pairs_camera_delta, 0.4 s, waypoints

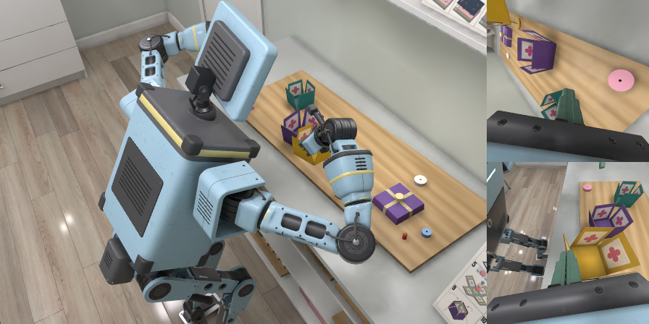R 186 -58 1539, -36 13 92, 70 -62 37, 1. L 65 -312 1907, 50 85 18, -46 9 89, 0. Base. Camera 1267, -8 -71 -70

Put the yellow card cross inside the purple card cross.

R: position x=-10 y=-106 z=+100 rotation rx=-0.7 ry=-1.0 rz=+1.6 grip=-1 | L: position x=+0 y=+0 z=+0 rotation rx=+0.0 ry=+0.1 rz=+0.0 | base forward=+0 left=+0 turn_left=+0.0
